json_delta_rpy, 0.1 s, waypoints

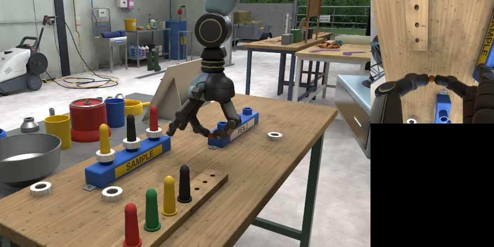R 480 -61 89, 0 1 -100, 95 -32 0, 10, tips 0 -19 158, 30 110 169, 0 15 160, -30 110 169. Base. Camera 349 837 425, 21 -93 -31, -98 -22 0

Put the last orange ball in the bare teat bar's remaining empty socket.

{"arm": {"position": {"x": -2.9, "y": -58.0, "z": 8.5}, "rotation": {"roll": -0.4, "pitch": 0.2, "yaw": 0.4}, "grip": 0.00, "thumb": {"thumb_x": 0.0, "thumb_y": 1.5, "thumb_z": -0.3}, "index": {"index_x": 0.0, "index_y": -0.4, "index_z": 0.3}, "middle": {"middle_x": 0.0, "middle_y": -2.7, "middle_z": -1.3}, "ring": {"ring_x": 0.0, "ring_y": -0.4, "ring_z": 0.3}}, "base": {"forward": -0.8, "left": 0.0, "turn_left": 0.0}}
